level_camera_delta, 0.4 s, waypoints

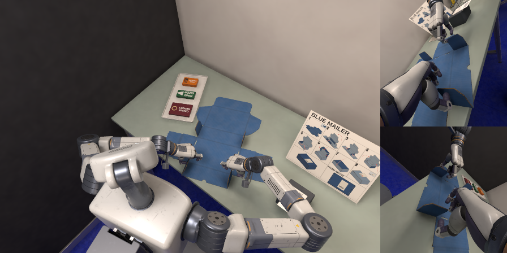R 41 1286 633, -11 99 8, -83 -13 54, 30, tips 16 16 107, 16 78 107, 6 44 74, -10 40 66, -21 39 60. L -151 1296 707, 13 99 2, -99 13 -11, 30, tips 16 -16 107, 16 -78 108, 6 -43 74, -10 -40 66, -22 -39 60. Base. Camera 1352, -10 81 58, 99 12 0

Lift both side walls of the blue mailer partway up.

R628516530500478501501t500500500i500500500m500500499r500500500l500500499 L427491548499545499500t500500500i500500500m500500500r500500500l500500500 B500500500
